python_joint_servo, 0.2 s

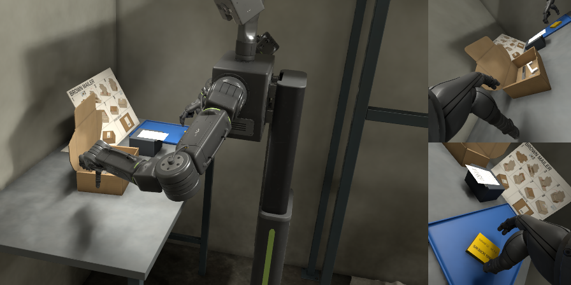R joints 51 104 -97 107 134 -13 -60, 325 -485 931, 0 0 -100, 94 34 0, 67, tips 12 0 105, 20 80 105, 5 79 105, -9 34 55, -18 33 50. L joints 14 70 -31 112 100 -33 -41, 465 235 1003, 21 -28 -94, -57 75 -35, 81, tips 12 11 103, 20 -89 104, 6 -89 105, -9 -34 56, -18 -33 51. Torso joints 830. Base. Camera -125 1455 1699, 16 -91 -39, -98 -20 7
right.servo_j([0.894, 1.814, -1.691, 1.861, 2.337, -0.224, -1.055])
right.gripper.move(0.067)
right.move_thumb(0.012, 0.000, 0.105)
right.move_index(0.020, 0.080, 0.105)
right.move_middle(0.005, 0.079, 0.105)
right.move_ring(-0.009, 0.034, 0.055)
right.move_little(-0.018, 0.033, 0.050)
left.servo_j([0.240, 1.217, -0.534, 1.962, 1.743, -0.576, -0.724])
left.gripper.move(0.081)
left.move_thumb(0.012, 0.011, 0.103)
left.move_index(0.020, -0.089, 0.104)
left.move_middle(0.006, -0.089, 0.105)
left.move_ring(-0.009, -0.034, 0.056)
left.move_little(-0.018, -0.033, 0.051)
torso.move(0.830)
base.move(0.000, 0.000, 0.000)

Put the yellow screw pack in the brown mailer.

right.servo_j([0.907, 1.805, -1.712, 1.853, 2.350, -0.218, -1.073])
right.gripper.move(0.061)
right.move_thumb(0.012, 0.003, 0.105)
right.move_index(0.020, 0.079, 0.105)
right.move_middle(0.006, 0.078, 0.105)
left.move_thumb(0.013, 0.010, 0.104)
left.move_middle(0.006, -0.090, 0.105)
